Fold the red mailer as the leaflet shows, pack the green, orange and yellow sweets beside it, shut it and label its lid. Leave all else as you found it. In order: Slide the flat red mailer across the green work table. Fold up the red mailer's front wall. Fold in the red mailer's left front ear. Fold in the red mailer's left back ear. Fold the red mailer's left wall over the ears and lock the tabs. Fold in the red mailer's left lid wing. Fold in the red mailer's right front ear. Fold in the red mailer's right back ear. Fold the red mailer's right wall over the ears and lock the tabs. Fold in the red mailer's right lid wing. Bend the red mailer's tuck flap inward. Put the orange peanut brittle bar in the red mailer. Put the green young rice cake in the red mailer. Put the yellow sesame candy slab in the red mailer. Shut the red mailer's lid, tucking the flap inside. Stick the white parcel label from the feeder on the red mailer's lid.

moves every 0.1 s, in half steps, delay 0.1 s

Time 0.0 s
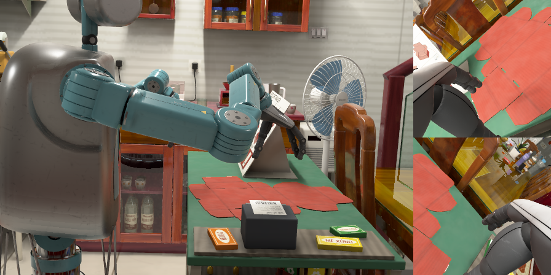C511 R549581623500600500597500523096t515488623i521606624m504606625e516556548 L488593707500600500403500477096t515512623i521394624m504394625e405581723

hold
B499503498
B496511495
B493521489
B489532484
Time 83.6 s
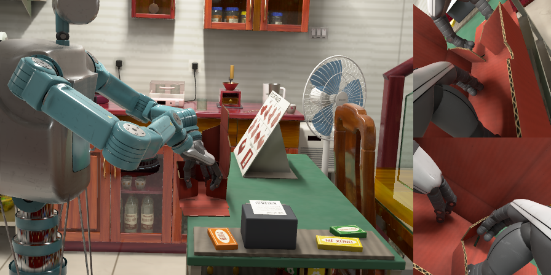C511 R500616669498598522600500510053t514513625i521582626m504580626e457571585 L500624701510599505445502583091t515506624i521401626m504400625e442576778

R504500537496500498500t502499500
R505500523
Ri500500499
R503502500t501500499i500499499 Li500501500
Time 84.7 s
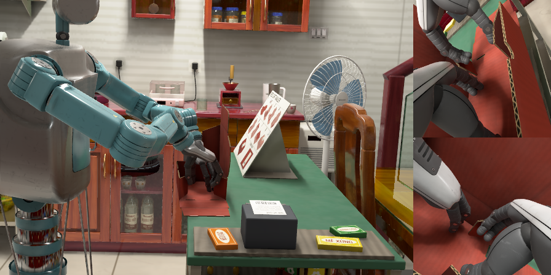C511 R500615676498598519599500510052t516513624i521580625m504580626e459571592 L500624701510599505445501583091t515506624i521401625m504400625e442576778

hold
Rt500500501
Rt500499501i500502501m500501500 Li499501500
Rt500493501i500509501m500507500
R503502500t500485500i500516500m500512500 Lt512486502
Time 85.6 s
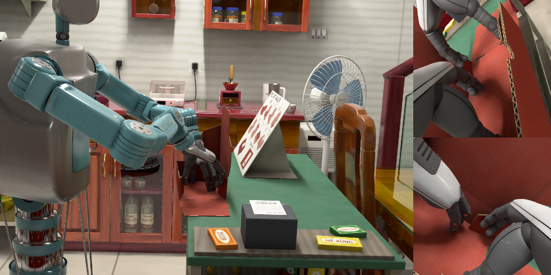C511 R500616676498598519599500510085t515496624i521597625m504594625e459571592 L500624701510599505445501583091t515506624i521401625m504400625e442576778

R494500500t500506501i500496501m500499500
R483500499t500516502i500492501m500494500e500496494 L494524497496500501500
R476500498t500523502i499488501m500491500 L493524495496502501500i500500501
R473502498 L494524497499502501500
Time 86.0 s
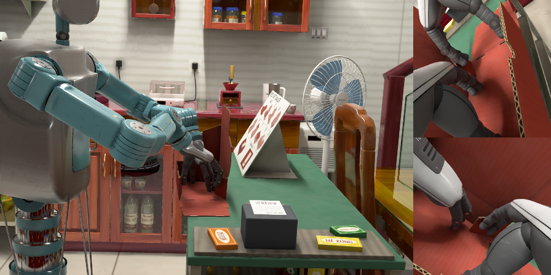C511 R497615675498598519599500510067t515508626i521589626m504591625e459571591 L500624700510599505446501584090t517506625i520401625m504400625e443576778

R480502499t500507500i500496500m500498500 Lt509487502
Rt500495499i500502499m500502500 Li501500500
Rt500489499i501505499m500504500 Lt507487502m500501501
Rt500487499i500506499m500504500
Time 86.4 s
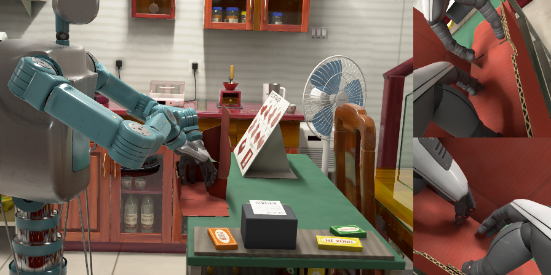C511 R495615675498598519599500510058t515515625i521586626m504590625e458572591 L500624700510599505446501584090t518505625i521401626m504400625e443575778

Rt500488500i500505500 Lt506488501i500500499m500501500
Ri500504500m500502500 Lt505488501
Rt500492499 Lm499501500
Rt500493499i500502500 L496524501t504488502
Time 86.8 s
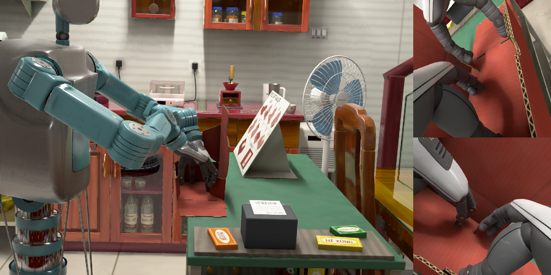C511 R495615675498598519600500510068t515509626i521591626m504593625e458572591 L500624700510599505447501585091t518506624i522400625m505400625e443575778

Rt500493499 Li499501500
Ri500502500 Lt504488502
Rt500493500m500501500 Lt503488502m499502501
R496502498500502500500 L494524497499500501500i499502501
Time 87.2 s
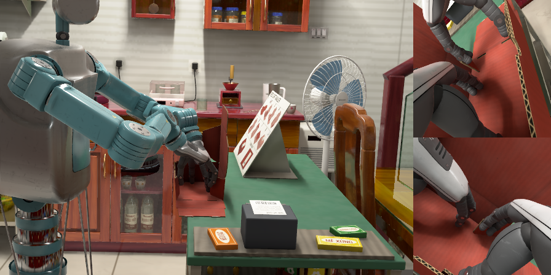C511 R495615675498598519600500510070t515507625i521592626m504593625e458572591 L499624700509599505446501584091t517506624i521400625m504400625e443576778

R489502491500504500500 L491524490499504501500t503488502
R484502485500506500500t500494499 L489524485499508501500t503488502
R482502484499506501500i500501500 L488524484500510500500t503488502
R497500476499506501500 L491524490
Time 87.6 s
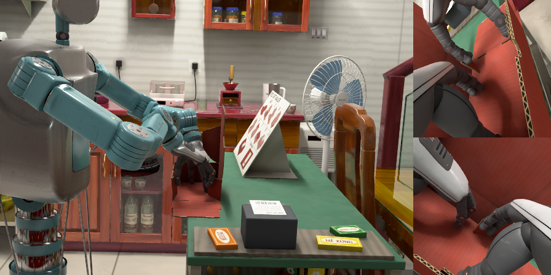C511 R492615673499598519600500507072t516506626i521592626m504594625e458572590 L498624698510599504450501587090t516506624i521401625m504401625e443576777

R519496461497504500500 L493524495
R526494443497502500500 L496524498
R521494429e484480438 Li501500500m501501500
R513496417501502499500e473480427 L497524500500500503500
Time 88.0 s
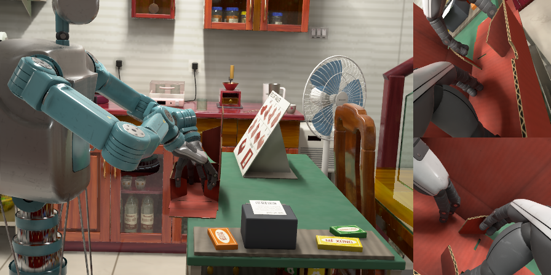C511 R495614662499598517600500504078t515501625i521593626m504594625e455570580 L498624697511599504452501588090t515507624i520402626m503401625e444576777

R508496411503504494500t500499500i500501500e459484421 Lt504487502
R504496404509508486500e441490413
R500496397515514478500t500499500e419494403 Li501500500
R497496391518516472500e401494404 Lm501500500
